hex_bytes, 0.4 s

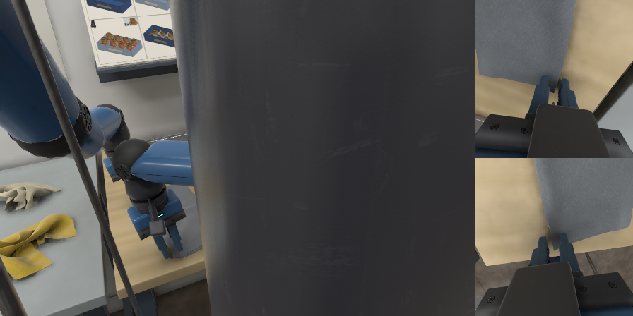R -166 474 506, 12 99 7, 85 -14 51, 20. L -295 475 723, 13 99 8, -85 15 -51, 18. Base. Camera 500, -2 47 88, 100 5 0

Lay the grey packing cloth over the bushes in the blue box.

81C8765E597A8057BAB7E81F7DC5D36778017BAB0D800800800
